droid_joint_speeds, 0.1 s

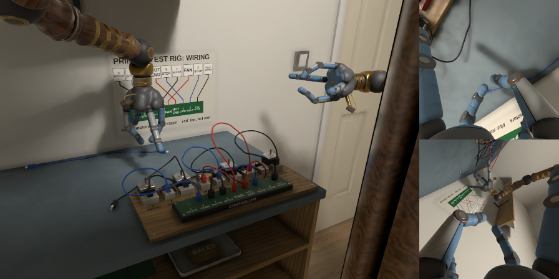R joints 97 49 -93 89 139 -77 -93, 582 -387 253, 33 94 0, 0 0 100, 24, tips 0 -22 179, 146 0 157, 0 22 179, -146 0 157. L joints 29 78 -106 79 81 -72 -37, 751 134 78, -1 1 -100, 1 100 1, 14, tips 0 17 179, 146 0 157, 0 -17 179, -145 0 159. Torso joints 483. Base. Camera -176 386 451, 82 -44 -37, -47 -88 1

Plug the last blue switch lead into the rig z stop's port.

[0.00, 0.00, 0.00, 0.01, 0.00, 0.00, 0.00, 0.88, 0.000, 0.000, 0.000, 0.000, 0.000, 0.000, 0.000, 0.000, 0.000, 0.000, 0.000, 0.000, -0.23, -0.05, 0.10, -0.20, -0.02, -0.02, 1.61, 0.93, 0.000, 0.000, 0.000, 0.000, 0.000, 0.000, 0.000, 0.000, 0.000, 0.000, 0.000, 0.000, 0.003, 0.000, 0.000, 0.00]
